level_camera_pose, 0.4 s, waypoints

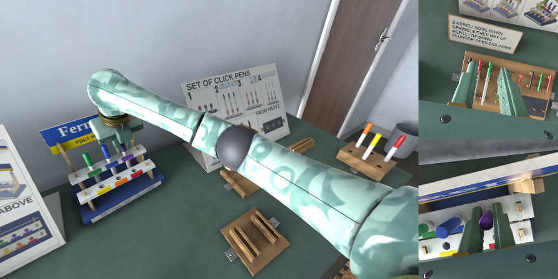R -249 350 435, -23 94 26, 76 0 65, 13. L -529 240 -90, -23 91 35, 83 0 55, 26. Base. Head -33 37. Camera 482, 0 60 80, 100 0 0
R438587359477594526576500565013 L368560228477591535583500555026 B500500500 E500500

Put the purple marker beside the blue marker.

R438588359477594526575500566023 L368560228477591535584500555026 E501500
